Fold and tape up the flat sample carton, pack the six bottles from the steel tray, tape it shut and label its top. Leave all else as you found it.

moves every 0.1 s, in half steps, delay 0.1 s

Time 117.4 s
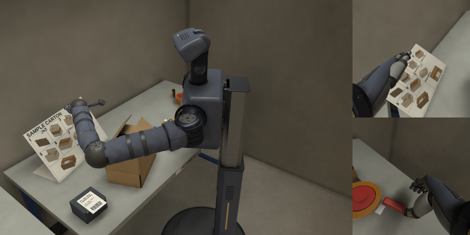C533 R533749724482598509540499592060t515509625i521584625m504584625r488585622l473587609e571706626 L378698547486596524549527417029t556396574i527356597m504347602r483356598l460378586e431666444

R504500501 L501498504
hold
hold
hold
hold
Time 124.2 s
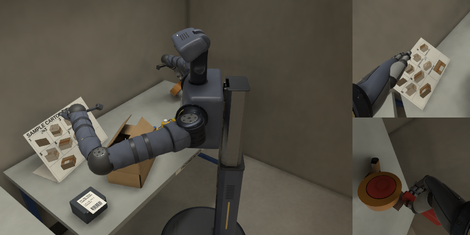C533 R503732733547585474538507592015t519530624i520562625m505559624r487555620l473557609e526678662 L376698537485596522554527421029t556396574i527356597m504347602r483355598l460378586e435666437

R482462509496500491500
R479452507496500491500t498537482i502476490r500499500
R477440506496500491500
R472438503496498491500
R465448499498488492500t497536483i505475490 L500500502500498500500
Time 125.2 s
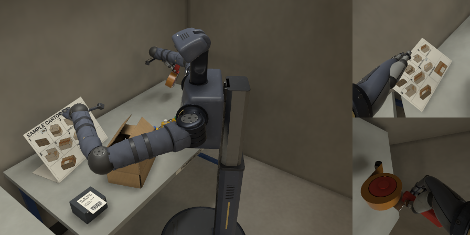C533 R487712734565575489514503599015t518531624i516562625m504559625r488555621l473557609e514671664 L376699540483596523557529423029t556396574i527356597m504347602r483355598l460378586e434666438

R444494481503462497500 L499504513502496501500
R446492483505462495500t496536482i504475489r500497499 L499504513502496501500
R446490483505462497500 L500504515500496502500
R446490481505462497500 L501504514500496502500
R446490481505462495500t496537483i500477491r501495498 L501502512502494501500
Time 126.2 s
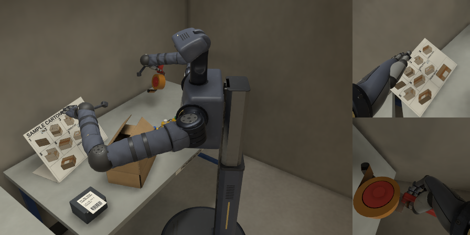C533 R459708726563564544446496584016t514529625i524560625m505560625r488559622l473558610e518664665 L375701548478595524562532428029t556396574i527356597m504347602r483355598l460378586e432669444

R451488477508464490500 L501504512502496501500e495500514
R452488475508464490500t500539482i499481492l501499500 L501502512500496502500
R452488473508464490500 L499502513501496504500
R454484472507464488500 L501504514502496501500
R455484470507462488500 L501504514502494501500
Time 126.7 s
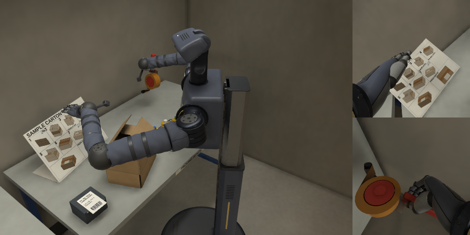C533 R445706721551554568421497561016t514530624i522561626m503560625r487558622l473557609e518664665 L375702552476594524564534431029t556396574i527356597m504347602r483355598l460378586e431670447

R455482470508462490500 L499502513
R456482466509464487500 L501502512502496501500
R455482462511466487500 L501504512502496501500
R454482458511466487500 L499504513500496502500
R454478456513466486500 L499504513500496502500
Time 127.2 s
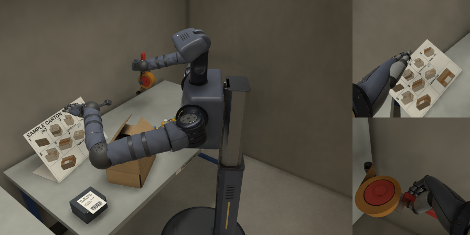C533 R432701713530542586405504532016t514530624i522561626m503560625r487558622l473557609e519661665 L375703555474593525567536434029t556396574i527356597m504347602r483355598l460378586e431672451

R453476452515466486500 L501504514502494501500
R456476449515468486500t501538482l499499500 L501504512502494501500
R458476447515468486500 L499502513500496502500
R458476447516468483500 L499504513500496502500
R457474445516466483500 L501504514502496501500
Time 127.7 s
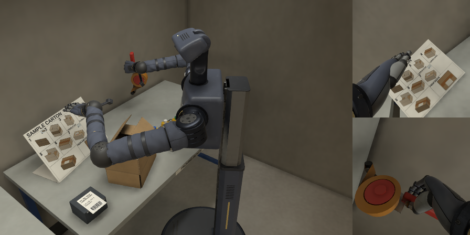C533 R419695701507527596401514503016t514530624i522561626m503560625r487558622l472557609e518666665 L375704559472593524569537438029t556396574i527356597m504347602r483355598l460378586e430674455

R457474445515466486500 L501504514502496501500
R459472444515466486500 L501502512500496502500
R459474444516468483500 L499502513501496504500
R459472444516468483500t501537483i498479491r501493497l501500500 L499502513503494503500
R459472444515466486500 L500504515
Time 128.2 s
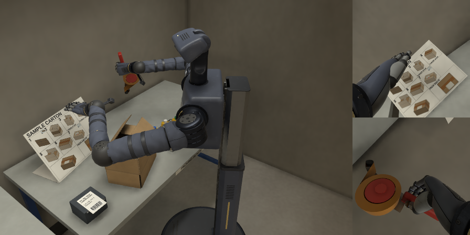C533 R406688686480514597407530477016t515530624i522562626m503560625r487558622l472557609e515672664 L374705563469592524570539441029t556396574i527356597m504347602r483355598l460378586e430677459

R462470446517466485500 L501504514502496501500
R463470445516466483500i499477491r501494498 L501504512500496502500
R462468441513466484500 L501502512500496502500
R464464441507464488500 L501502514502496501500
R464464441505462488500t498536483i500475489 L499504513502494501500e498500517
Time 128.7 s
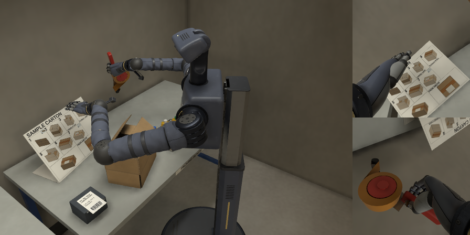C533 R395680671452507587423545454016t517531624i520563626m503560625r488556622l473557609e510675663 L374706567467591524572541444029t556396574i527356597m504347602r483355598l460378586e430679464

R464462441505464486500 L500504515e499500519
R464460441503464487500 L501502514500496502500e501504518
R466460439503462487500i504472488 L501504512500494502500e502506516
R468460440503462489500 L499504513502494501500
R468458440503462489500t496534484 L501504514502496501500
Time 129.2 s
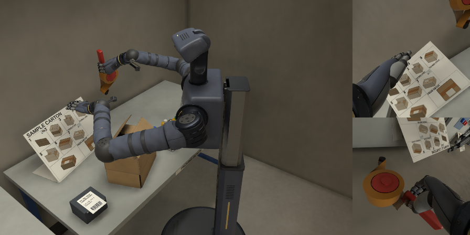C533 R384671654426512566449554433015t518532624i518564626m503560625r488555621l473557609e502676661 L374708571465591524574542448029t556396574i527356597m504347602r483355598l460378586e430680468

R466458440505462488500 L501502514500496502500
R466458439505462488500t495535484i500473489r500496498 L501502514500496502500
R466458439503462489500 L499504513502496501500
R466458439503462487500 L499504513502496501500
R464458441505462486500t494534483i504471487r500498499 L500502515502496501500
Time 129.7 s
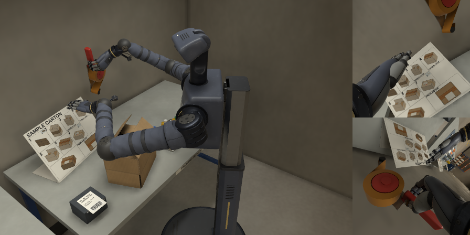C533 R374661637409520538480559422015t517532624i515565626m503560625r488554621l473557609e486675657 L373709575463590524576544452029t556396574i527356597m504347602r483355598l460378586e431682473

R467460442505464488500i504470486 L501502512500496502500
R480472462502478493500 L502502508500496502500
R494488485501492498500t493535483i500473488
Rt495536483i498478491m501492497
R504496501502500501500i496481493
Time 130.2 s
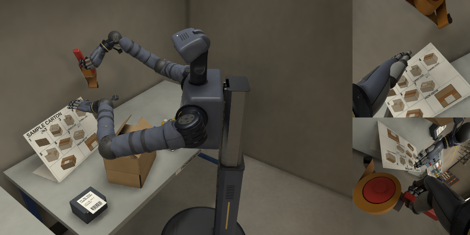C533 R368655627405526519502562421016t515529624i526560625m503560625r487558622l473557609e472671650 L373710577461589523577545454029t556396574i527356597m504347602r483355598l460378586e431683477

R502496500t496538482i494486494
Ri495482493
R501498496i496480492m501492497
R503496495t496535483i497477490m501491496r501494498 L501498498
hold
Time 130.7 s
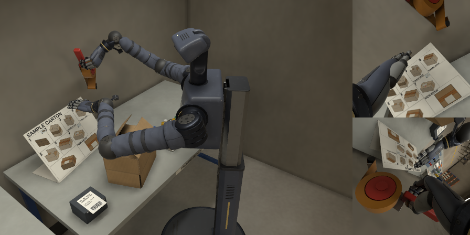C533 R368655627405526519501562421016t515531624i521563626m503561625r487558622l473557609e472672650 L373710577461589523577545454029t556396574i527356597m504347602r483355598l460378586e431683476

Rt496535484i499475489
hold
hold
Ri505471488 B500500499
B500500493
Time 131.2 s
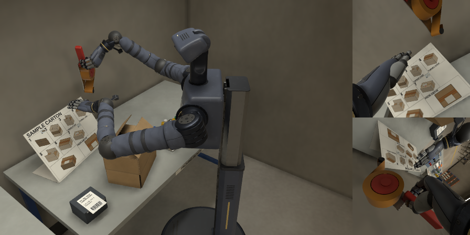C533 R368655627405526519501562421016t515532624i515564625m503560625r488555621l473557609e472671650 L373709577461589523577545454029t556396574i527356597m504347602r483355598l460378586e431683476

L502498500 B500500483
Rt495535483i502472488 B500500471
R505498503 L503498503 B500500462
R507498504i501473488 B500500454
Ri498477490 L503498503 B500500446
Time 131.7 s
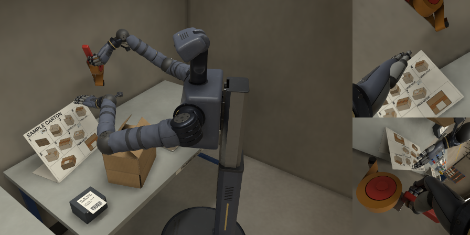C533 R378655641407526527494562422016t514530624i522562626m504560625r487558622l473557609e481671654 L379709592464589527572545448029t556396574i527356597m504347602r483355598l460378586e428683484

L502498501500502500500 B500500439
Ri501475489 B500500433
R502498501 B500500427
R504498501 L504498499 B500500423
Rt497535484i504472488 B500500420
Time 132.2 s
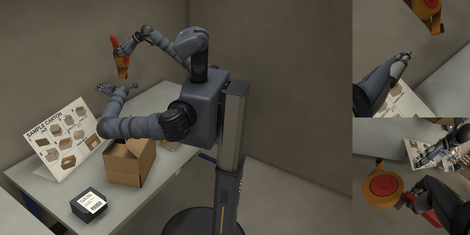C533 R411655675417526549475562425016t514531624i515563625m503560625r488555621l473557609e513672662 L400709627472589535557545431029t556396574i527356597m504347602r483355598l460378586e421683509

B500500418
B500500418
Rt497536483i498478491 B500500418
Ri497481492m501492497 B500500420
B500500423
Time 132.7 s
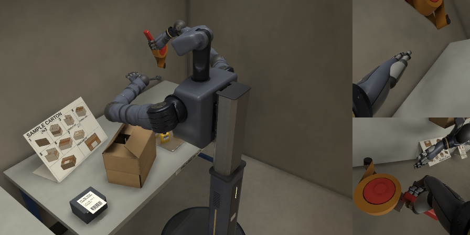C533 R462655704435526572454562436016t514530624i522561625m504560625r487558622l473557609e555672661 L437709662483589542533545417029t556396574i527356597m504347602r483355598l460378586e421683543

Ri499478491 B500500428
B500500433
B500500439
R497496497t498537483i496480492 B500500447
B500500455
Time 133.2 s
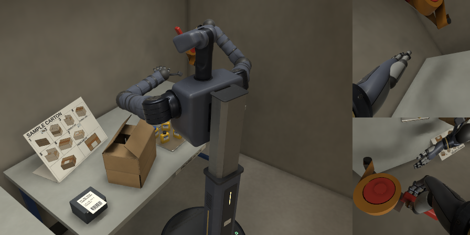C533 R509655716455526586439562450016t514530624i524561625m505560625r487558622l473557609e590672650 L474709681494589545512545411029t556396574i527356597m504347602r483355598l460378586e430683571

L495500497 B500500464
R495496497t499536483i499477490m500491496r501494497 B500500473
B500500483
R495496497 L495498497 B499500492
Ri497479491 B495500499
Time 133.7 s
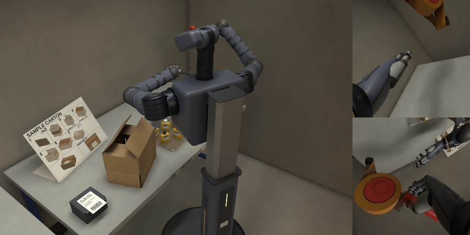C533 R529655717465526590434562456016t515530624i524562626m504560625r488558622l473557609e604672642 L491709686499589545502545411029t556396574i527356597m504347602r483355598l460378586e436683583

B487500501
B477500501
L504494493 B466500501
B456500501
R503492489 B449500501
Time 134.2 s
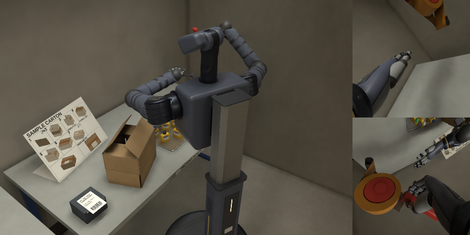C533 R534655708464526590435562456016t515530624i524562626m504560625r488558622l473557609e609672634 L495710677499589545502545411029t556396574i527356597m504347602r483355598l460378586e440683575

B442500501
B437500501
B433500501
Rt500536483i496478490r500495498 B432500502
B431500502
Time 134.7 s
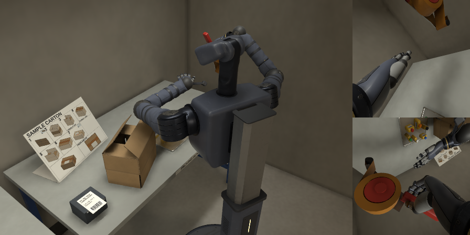C533 R549655678464526590435562456016t515530624i524562626m504560625r488558622l473557609e623672607 L511710648499589545503545411029t556396574i527356597m504347602r483355598l460378586e455683547

B432500502
Ri498475490 L500500498500498500500 B435500501
B440500501
Rt498535484i501473488 B447500501
Ri505470487 B454500501
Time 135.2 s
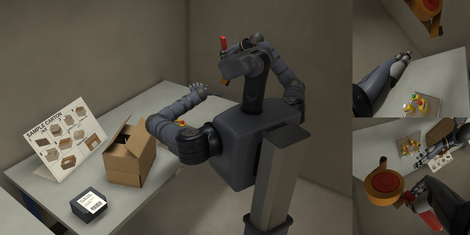C533 R565654648464525590435562456015t518532624i515565626m503560625r488554620l473557609e640672577 L527709617498589545504545411029t556396574i527356597m504347602r483355598l460378586e472683516

Rt495533485m501491496 B463500501
B472500501
Ri501471487r500499500 B482500500
B492500500
Rt495534484i500472488 B499500506
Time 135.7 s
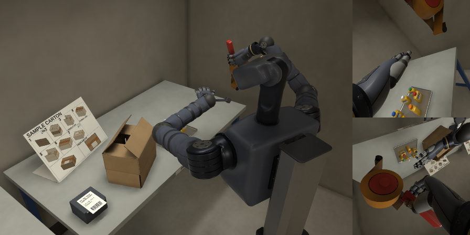C533 R572654634463525590435562456016t517531624i521564626m504560625r487556621l473557609e648672561 L534709603498589545504545411029t556396574i527356597m504347602r483355598l460378586e481683500

Ri498475489r501496499 B501500516
B501500529
R495496495 L495498495 B501500541
R494494493i494480492r500493497 B500500552
L495498497 B500500560
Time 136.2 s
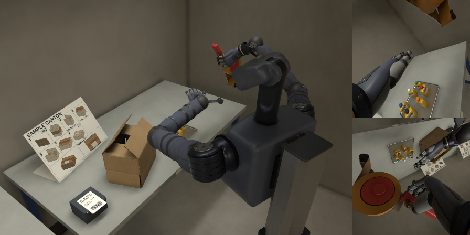C533 R554655634455526586440562450016t516529625i527560625m504560625r488558622l473557609e639672566 L518709599493589545513545412029t556396574i527356597m504347602r483355598l460378586e477683492

R495498497t497538483m500493497 B500500567
Rt497537483i496478491r501495498 L498498499 B500500573
R499496496 B500500577
Ri496477490m501492497 B500500579
B500500579
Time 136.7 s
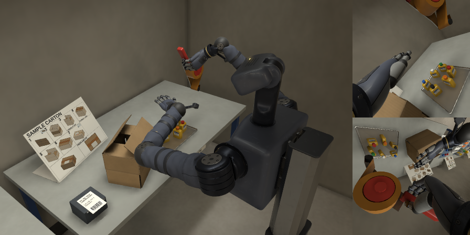C533 R504655621434526571455562436016t516530624i525562626m503560625r487557622l473557609e606672578 L479709578482589541535545418029t556396574i527356597m504347602r483355598l460378586e468683465

B500500578
Ri497476490 L501500498 B500500574
B500500567
Ri499475489 B500500559
Rt497535484i503472488 L504498499 B500500551
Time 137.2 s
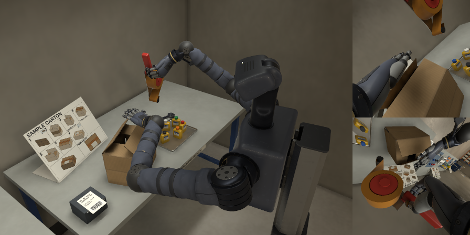C533 R458655594418526551474562426016t516531624i516564626m504560625r488554620l473557609e567672580 L446710546472589535556545430029t556396574i527356597m504347602r483355598l460378586e466683434

L504498501 B500500541
R504498501i500473488 B500500530
R505498503 L503498503 B500500518
hold
R507496502t496534484i503472487m501491496r500498499 L505498503
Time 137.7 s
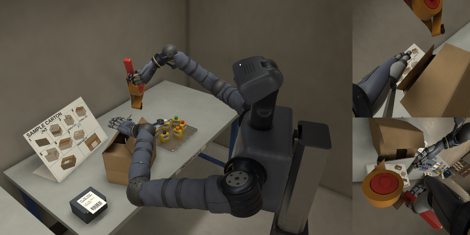C533 R441655579412526540483562423016t516531624i516564625m504560625r488554620l473557609e548672578 L435709530468589532564545438029t556396574i527356597m504347602r483355598l460378586e468683419

hold
hold
Rt496536483i498475489
Ri497477490m500492496
R500498498i495478491
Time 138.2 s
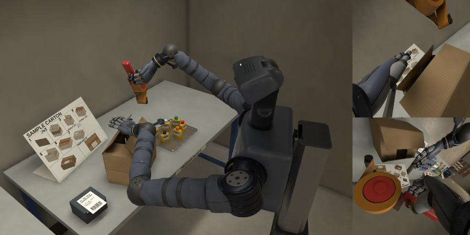C533 R442655580412526541483562423016t515529624i527560625m505560625r487558622l473557609e549672578 L436709531468589532564545438029t556396574i527356597m504347602r483355598l460378586e468683419

Rt498538483i493483493m500493497r501494498l500499499
Ri497478491
Ri499475489m500492497
R501506498
R500532498
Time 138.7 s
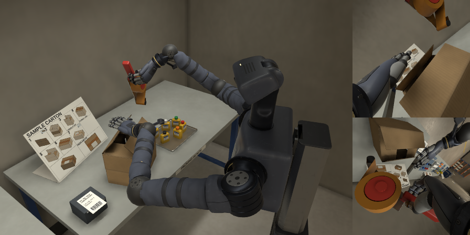C533 R442655580412526541483562423016t515530624i523562626m504560625r487557622l473556609e549672578 L436709531468589532564545437029t556396574i527356597m504347602r483355598l460378586e468683419

R498556499
R498568499i496476489
R499558496
R501532496502502500500
R501506498t498537483i492479491
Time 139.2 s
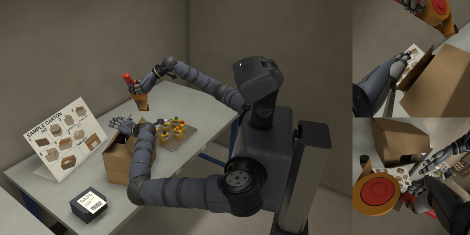C533 R441669580412526541482562423016t515529625i528560625m504560625r487558622l473557609e553678578 L436709531468589531564545437029t556396574i527356597m504347602r483355598l460378586e468683419

hold
Rt500538483l501499500
Ri500475489l500499500
Rt498535484i503472488
R504496499
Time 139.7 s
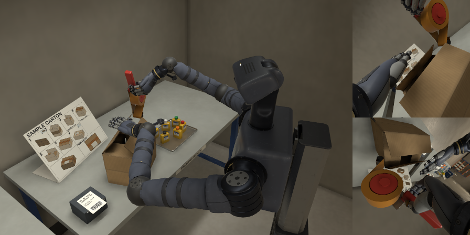C533 R441670580413526541482562424016t517531624i521564626m504560625r488555621l473556609e553678578 L436709531468589532564545438029t556396574i527356597m504347602r483355598l460378586e468683419

R504496499
hold
hold
R502498500502500501500 L500534498
R503498497 L499568496
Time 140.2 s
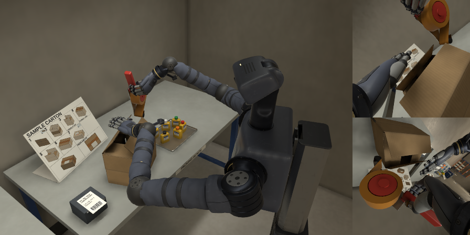C533 R442670580413526541482562424016t516531624i519563626m504560625r488555621l473556609e554678578 L436710531468589532564545438029t556396574i527356597m504347602r483355597l460378586e468683419

L499580496
R503496495500500502500 L500570498e514534499
R503498495501502504500 L500560498e513526501
Rt496535484m501491496 L502552500e513524501
R503496497 L501554498t501500501i500501501e513526503
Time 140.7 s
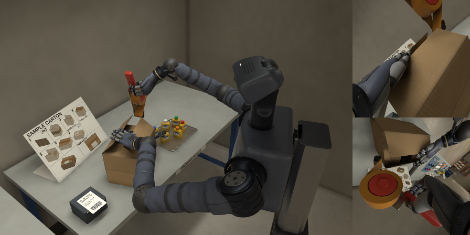C533 R442670579412524542480562424016t516531624i519563626m504560625r488555621l473556609e555679578 L435728531468589532564546438030t555396573i527355595m504347602r483355597l460378586e472692419

R501498498502500501500 L501558498t501501501e516528504
R501498498 L500552498t501501502i500502502e514522505
R501500498502502501500 L500544500t501501502i500503503
R501498498503502503500 L500542498t502502502
R501498496 L500540498t501502502i499503503
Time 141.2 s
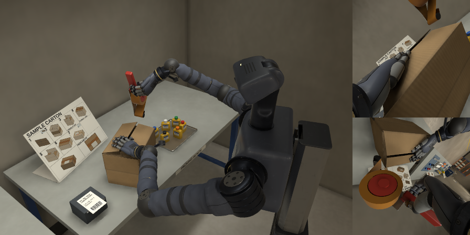C533 R443670579413522543478562425016t516531624i519563626m504560625r488556621l473556609e556679579 L435739531467589533563546438029t554395573i527355594m504347602r483355597l460377585e475698420

L500532498t502502502i499502503
Li499503504
Lm500501502
Lt503502501i499504505r499501502
R499500502 Li499505506m500502503
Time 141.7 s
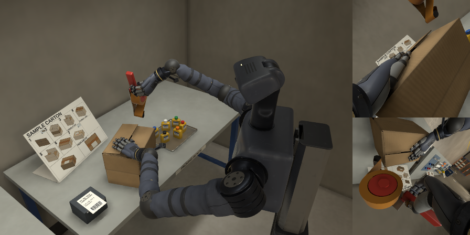C533 R443669578412521543478562425016t516531624i519563626m504560625r488556621l473556609e556679579 L436741531467588533563547438031t554396575i527354594m504345600r483354596l460376584e476700420

Lm500502502r499502503
R497502503 Lt503501500i499505506m500501501r500501501
R495502505t495535484r500498499 Li499505506m500501502l499502502
R497502503 Li499505506m500502503
Lt503501500i499506506r500502502
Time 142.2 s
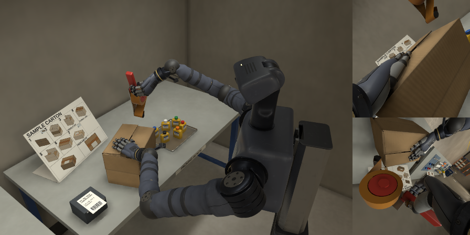C533 R443670579412521543478562425016t515531624i519563626m504560625r487556621l473556609e556680579 L436741531467588534563547438031t555396575i527356596m504345601r482354596l460377585e476700420

R498500500 Lm500501501
Li499505506m500502502r500502502
hold
Lm501502502l500501501
R497502495502500500500 Li499505505
